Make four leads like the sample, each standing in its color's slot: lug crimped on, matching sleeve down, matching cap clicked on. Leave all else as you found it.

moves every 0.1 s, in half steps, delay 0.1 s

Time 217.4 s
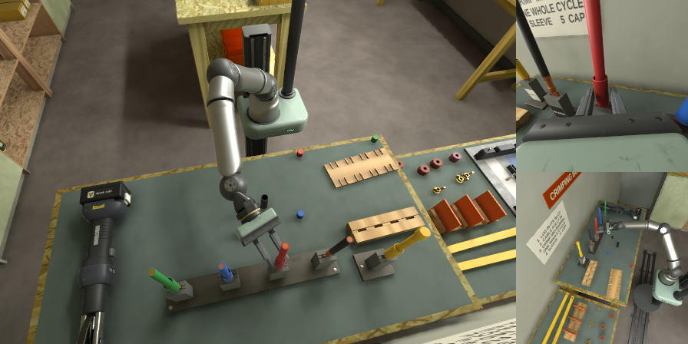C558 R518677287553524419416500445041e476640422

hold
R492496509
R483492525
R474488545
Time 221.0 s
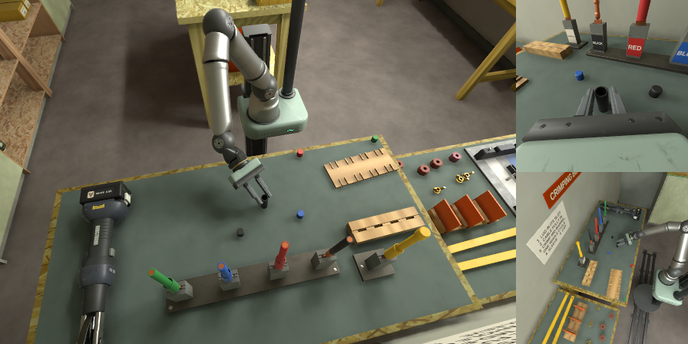C558 R510699343559541430424500435025e472621456

R500500500500500500497
R500500500
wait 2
R502474497
R505448491500502500500
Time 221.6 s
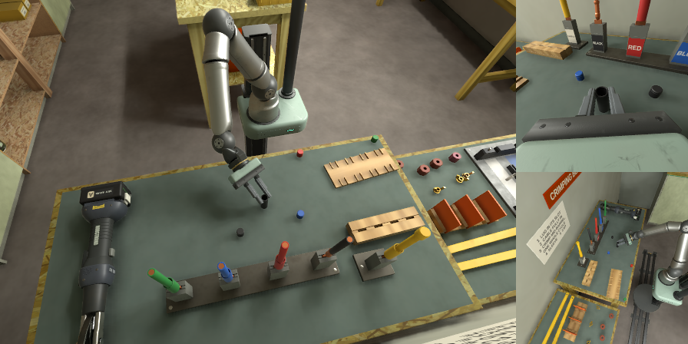C558 R510697342559541430424500435023e474620457

R516428477499506502500
R524418459499508502500
R529414447500510500500
R531414444500510500500
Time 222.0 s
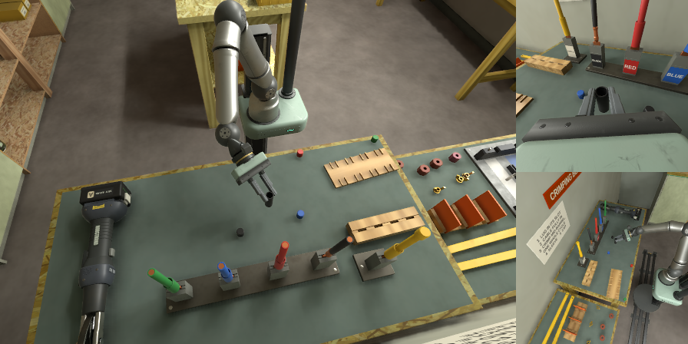C558 R515679334555541427420500440023e484616459

R532414442498510499500
R533416440498512499500
R533416440500512500500
R533414440500512500500
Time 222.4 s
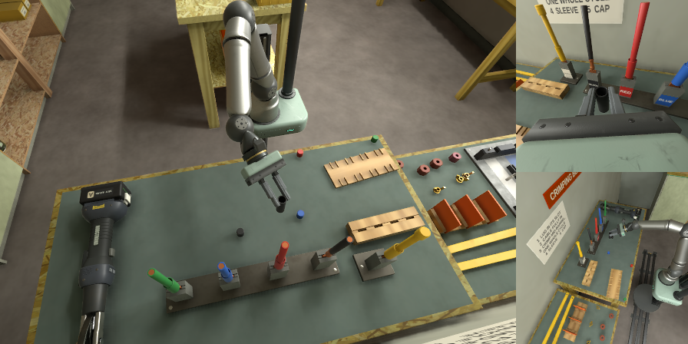C558 R522660321549541423416499447023e491615454

R532416442498512499500
R532418442498512499500
R533418440500512500500
R537418441500512500500
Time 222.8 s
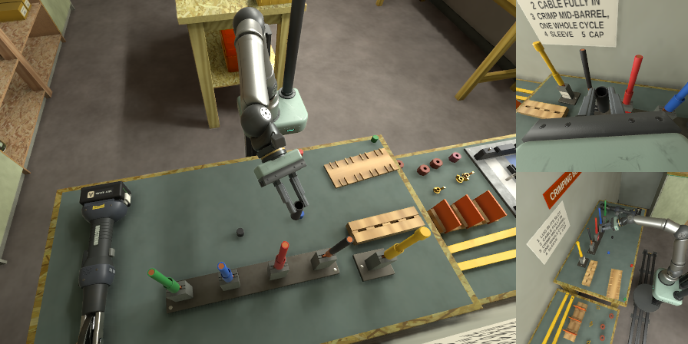C558 R531639306541541418411499455023e499617446

R541420441498512499500
R545424443498512499500
R556438444500512500500
R565452452501512498500
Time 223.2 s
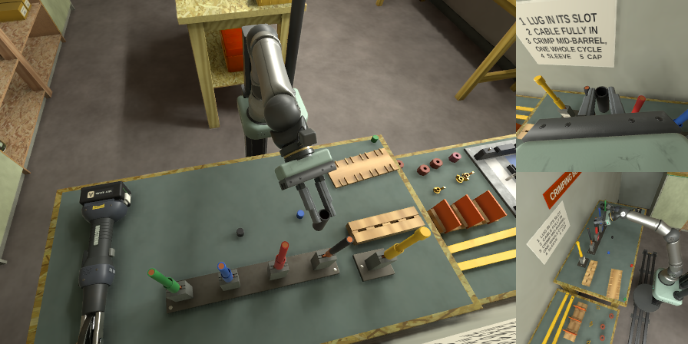C558 R542624294533541415407499463023e510624432

R559472467499510497500
R543488481498506499500
R521496492500504500500
R507500495
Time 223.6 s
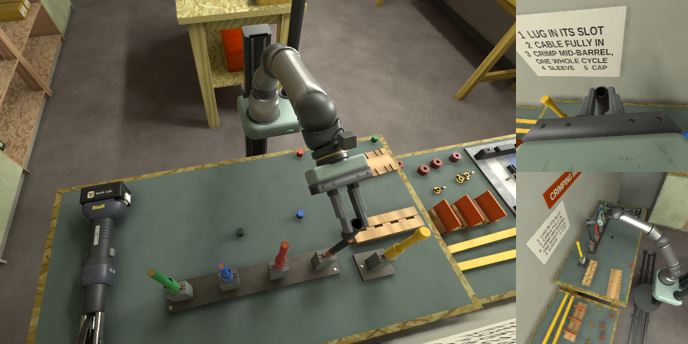C558 R550622290529542414405500467023e518630424

R500500500498500499500
hold
hold
hold
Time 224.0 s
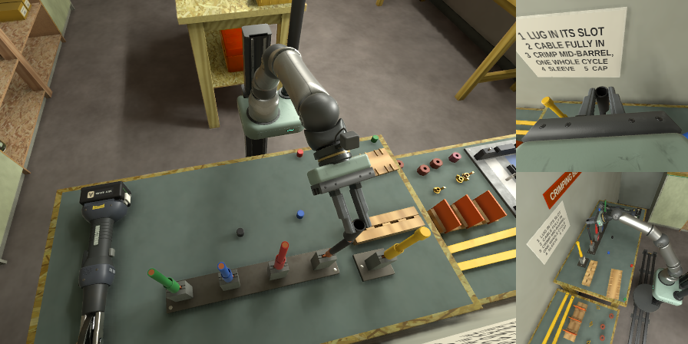C558 R550622290530541414406500467023e518629424

hold
R500500500
R504502498
R509502496
R509506496
R505510499
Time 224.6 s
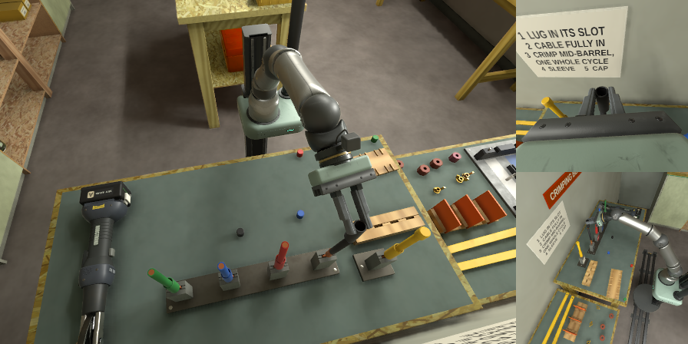C558 R551622290530541414406500467023e519630424

R500512500
R499512502
R500514500
R500518500
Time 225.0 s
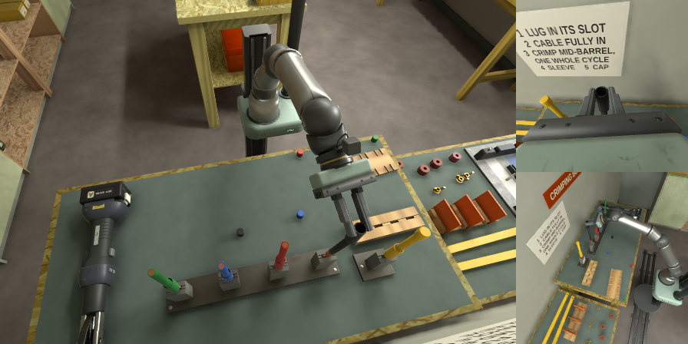C558 R552625290530541414406500467023e519629425

R500516500
hold
hold
hold
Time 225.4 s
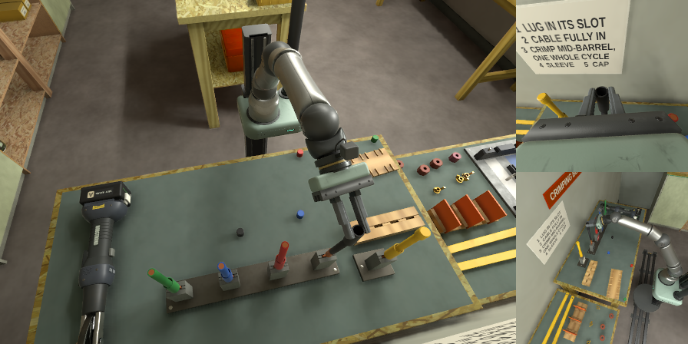C558 R552627290530541414406500467023e518628426

R499518502500500500496
R498540503
R497562510
R498580515
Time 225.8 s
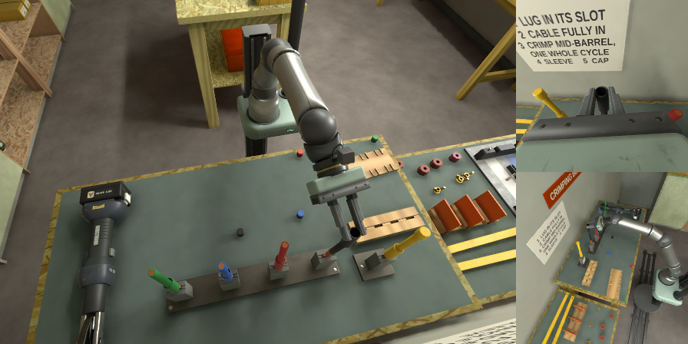C558 R551638291530540414406500467023e517626429

R499588518
R498588515
R498576508
R498564503
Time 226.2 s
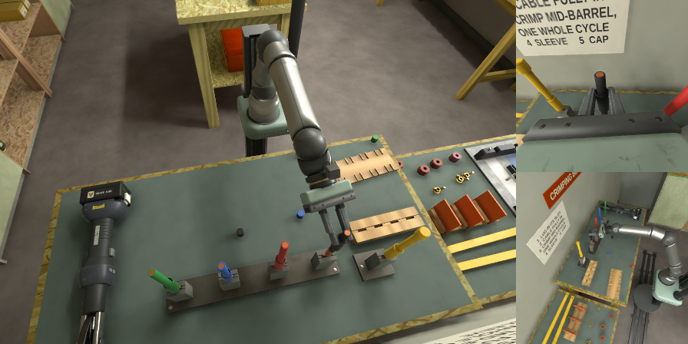C558 R551654294530540414406500467023e513623432

R500556500
R502550501
R500550500
R501562498
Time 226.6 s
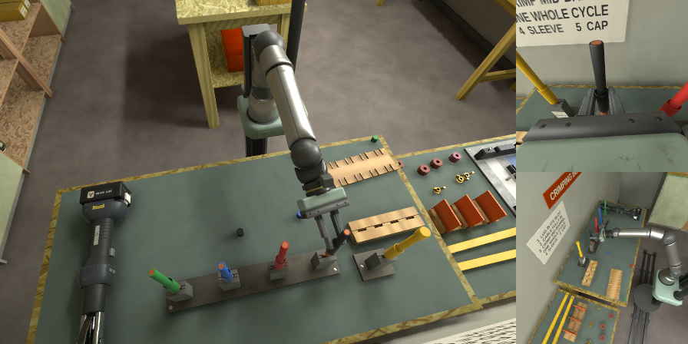C558 R551662294530538412405499468023e511624431

R500564496
R502552497
R502544497
R502538497
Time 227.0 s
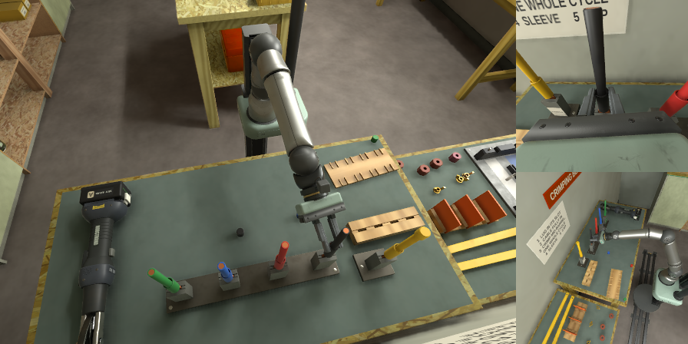C558 R551669294530538412405499468023e509625430

R501534498
R501528498
R502516497
R502508497
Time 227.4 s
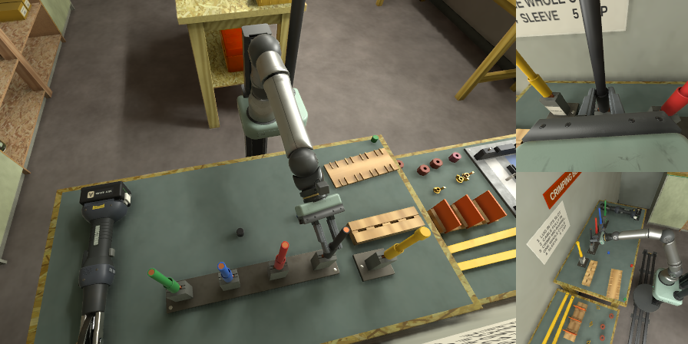C558 R551670294530538413405499467023e509625429

R501506498
R500506500504500500500
hold
hold
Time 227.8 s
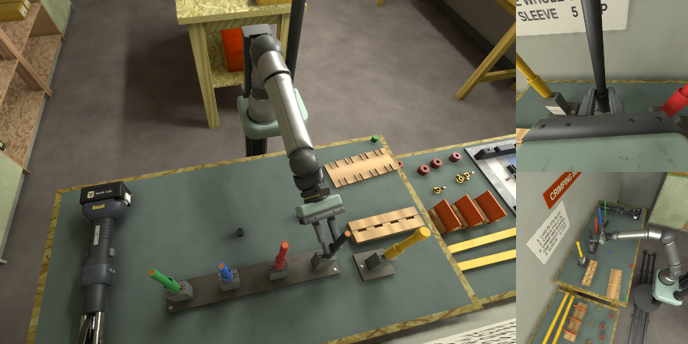C558 R551670294530540413405500468023e510625429

hold
R500504500503500499518
hold
hold
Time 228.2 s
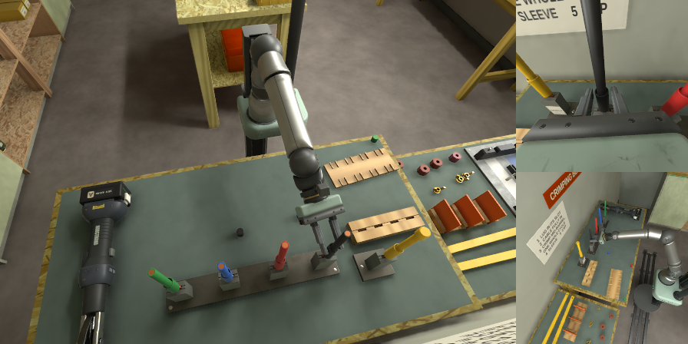C558 R551671294530540414405500468041e510625429

hold
R500498504
R495492520
R488484537
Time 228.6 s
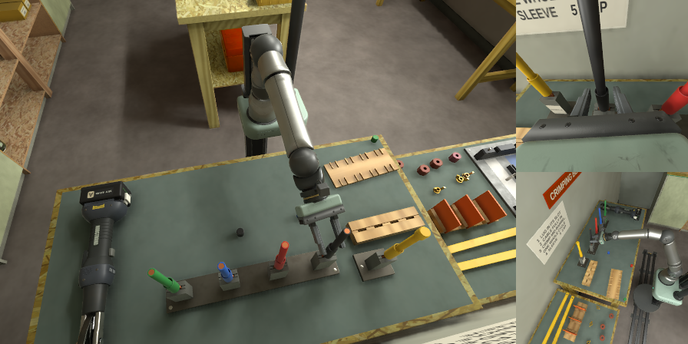C558 R550670296530541414405500468041e509624431

R481476549
R475480550502498501500
R461498542503498502500
R442520531503496502497
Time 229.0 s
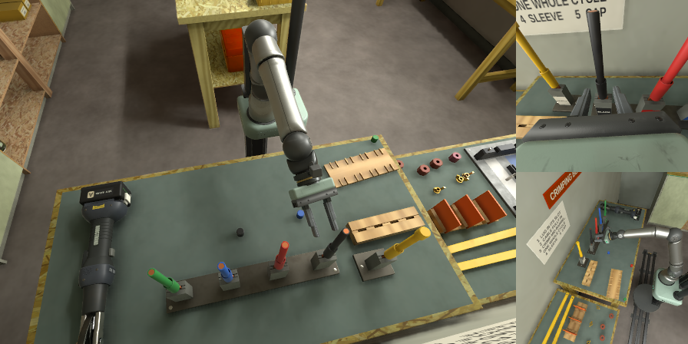C558 R543667307530542414406500467041e503619441

R430536524506494501500
R419546520506496501500
R418550517505494503500
R418552517505494503500
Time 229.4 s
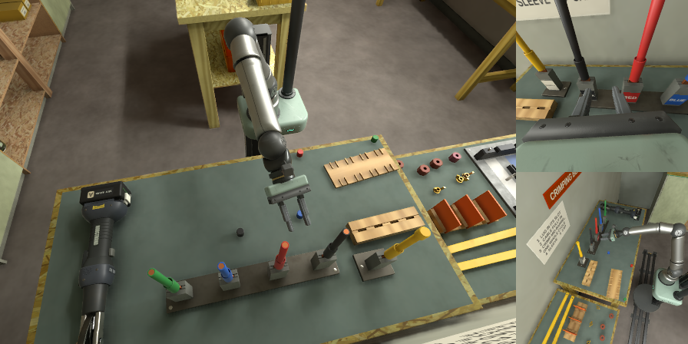C558 R527676311533546417407500463038e485622442

R416554516506494501500
R418554514506494501500
R417554512506496501500
R420554514503496502500
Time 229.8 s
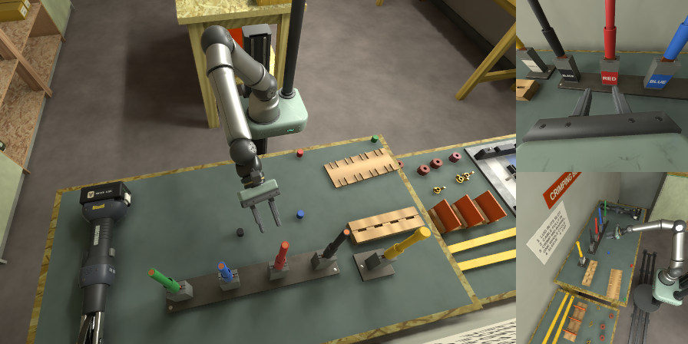C558 R508688314535550421408500460038e467629444

R424552516503494502500
R427548513506496501500
R444536509503496502500
R464524507502498501500
